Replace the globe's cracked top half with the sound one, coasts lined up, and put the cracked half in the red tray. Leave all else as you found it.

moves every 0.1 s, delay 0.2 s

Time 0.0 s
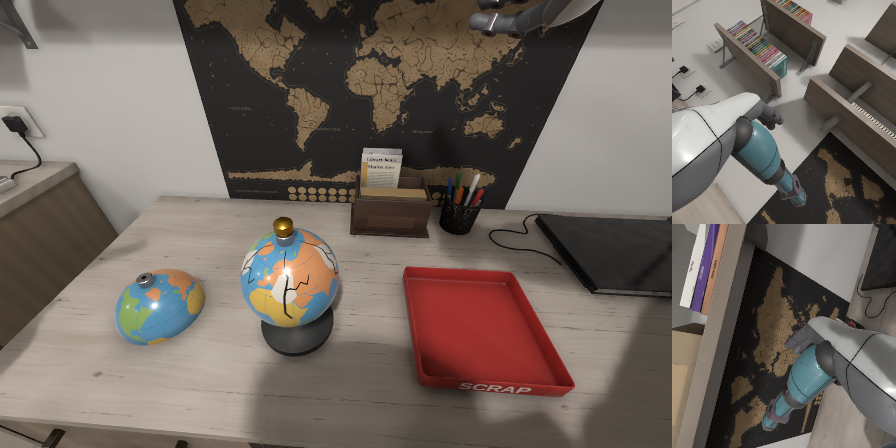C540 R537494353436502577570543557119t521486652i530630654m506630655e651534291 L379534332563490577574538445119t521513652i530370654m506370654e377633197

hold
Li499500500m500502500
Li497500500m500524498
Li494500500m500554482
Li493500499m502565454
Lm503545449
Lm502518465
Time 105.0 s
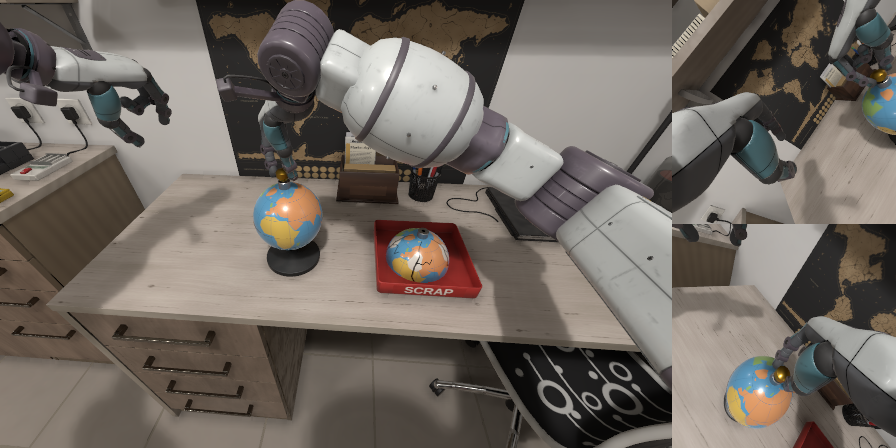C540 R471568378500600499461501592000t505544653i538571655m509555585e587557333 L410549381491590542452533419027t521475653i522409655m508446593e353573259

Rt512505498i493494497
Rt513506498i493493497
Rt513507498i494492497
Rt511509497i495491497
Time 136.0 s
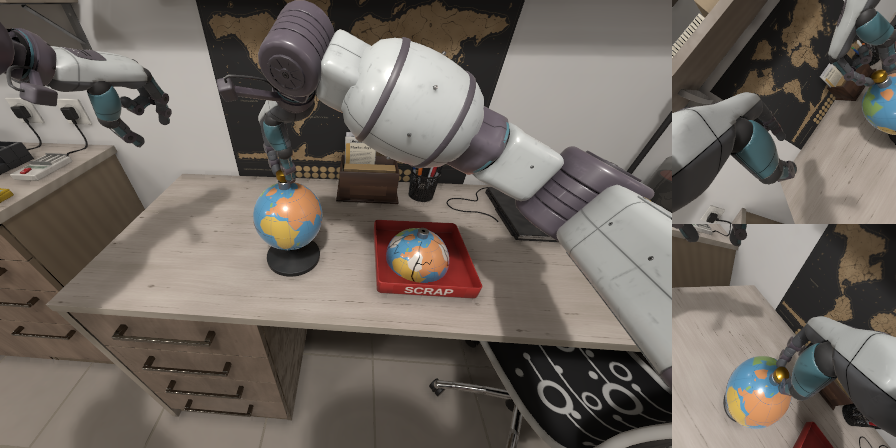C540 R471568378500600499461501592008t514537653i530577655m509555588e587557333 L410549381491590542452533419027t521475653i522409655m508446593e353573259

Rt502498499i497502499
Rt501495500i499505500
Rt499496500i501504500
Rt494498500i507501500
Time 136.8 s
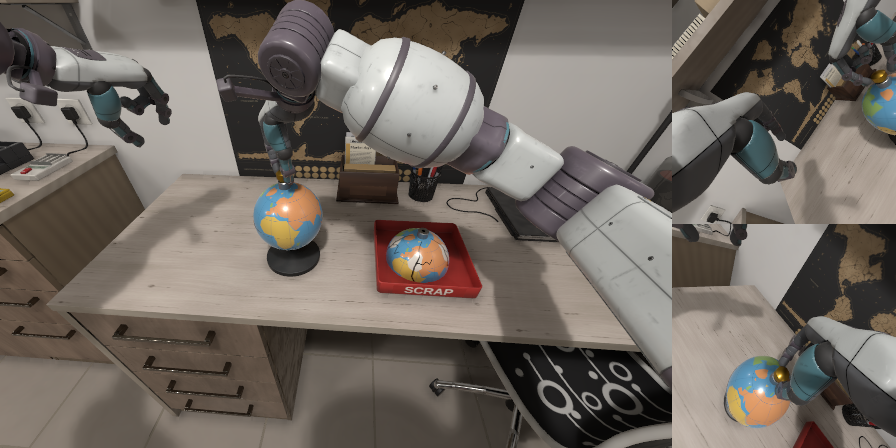C540 R471568378500600499461501592016t514532653i531581655m509555588e587557333 L410549381491590542452533419027t521475653i522409655m508446593e353573259

Rt505510499i497490498
Rt509510499i494489497
Rt509505500i494492498
Rt509504500i495493498
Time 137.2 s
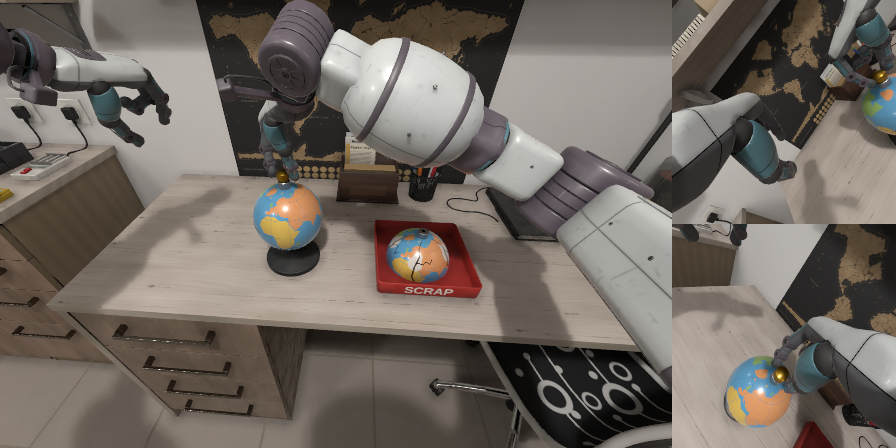C540 R471568378500600499461501592000t504544653i541571654m509555588e587557333 L410549381491590542452533419027t521475653i522409655m508446593e353573259

Rt509504500i494494498
Rt511504499i494494497
Rt512505499i493494497
Rt513506498i493494497
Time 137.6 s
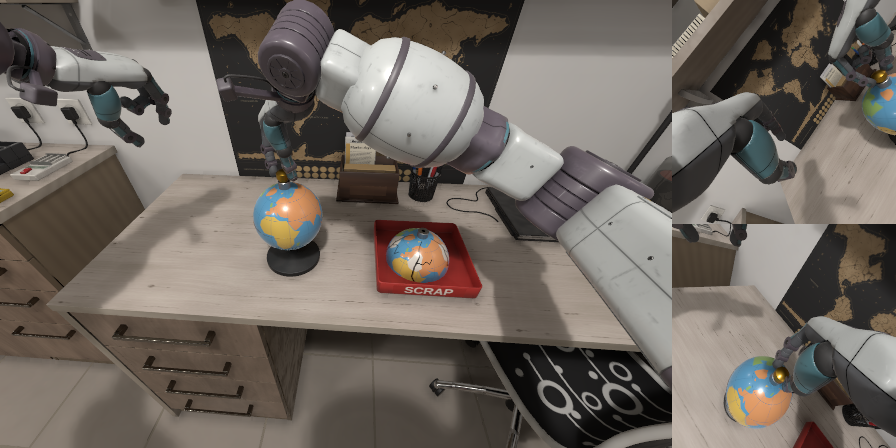C540 R471568378500600499461501592001t507542653i538572655m509555588e587557333 L410549381491590542452533419027t521475653i522409655m508446593e353573259

Rt513507498i493492497
Rt512508497i494491496
Rt510510497i496490497
Rt503499500i496501500
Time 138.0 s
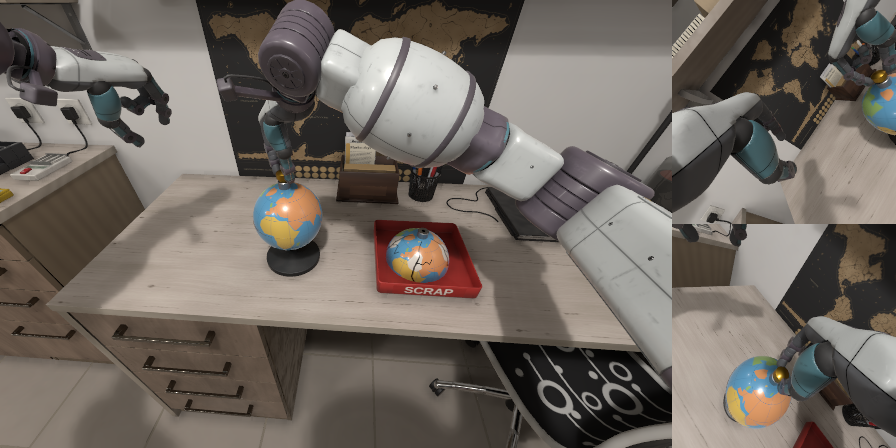C540 R471568378500600499461501592009t515537654i530577655m509555588e587557333 L410549381491590542452533419027t521475653i522409655m508446593e353573259

Rt501496500i498504500
Rt500495500i499504500
Rt496497500i504502500
Rt490501500i511499500
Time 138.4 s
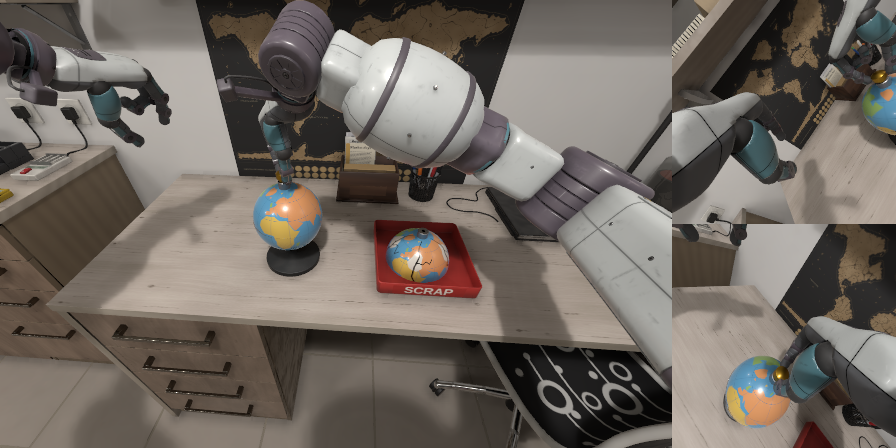C540 R471568378500600499461501592013t521534653i523580655m509555588e587557333 L410549381491590542452533419027t521475653i522409655m508446593e353573259

Rt484506500i515494500
Rt485510500i514491500
Rt492510499i507491499
Rt502510499i499491498
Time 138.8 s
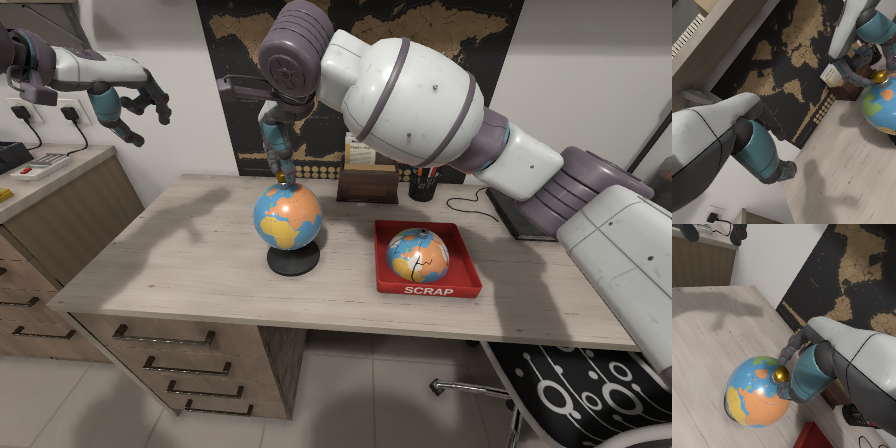C540 R471568378500600499461501592014t510533654i535580655m509555588e587557333 L410549381491590542452533419027t521475653i522409655m508446593e353573259

Rt508511499i494490497
Rt509509499i494490497
Rt509505500i495493498
Rt510504500i495494498
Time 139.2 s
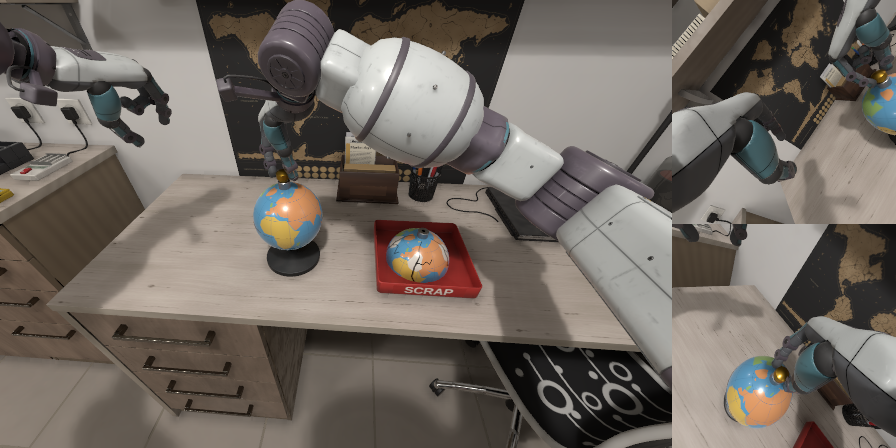C540 R471568378500600499461501592000t505544653i540571654m509555588e587557333 L410549381491590542452533419027t521475653i522409655m508446593e353573259

Rt511504499i494494497
Rt511504499i493494497
Rt512505498i493493497
Rt513507498i493493497
